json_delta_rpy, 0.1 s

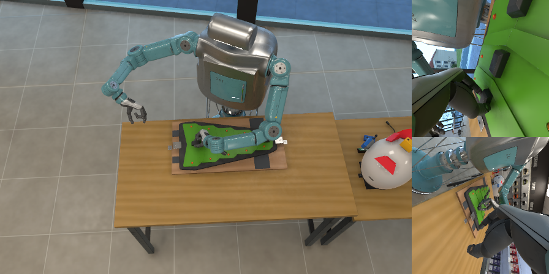R 467 -371 1002, 51 26 -82, -40 91 4, 29, tips 15 17 125, 15 78 125, 6 44 74. L 426 -69 895, 23 -56 -80, 91 40 -1, 10, tips 14 -28 124, 16 -60 125, 6 -45 63. Base. Camera 1225 349 2601, -44 -20 -88, -37 93 -2

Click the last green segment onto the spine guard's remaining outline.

{"right": {"grip": 0.31}, "left": {"position": {"x": 0.1, "y": -0.1, "z": 3.8}, "grip": 0.00}}
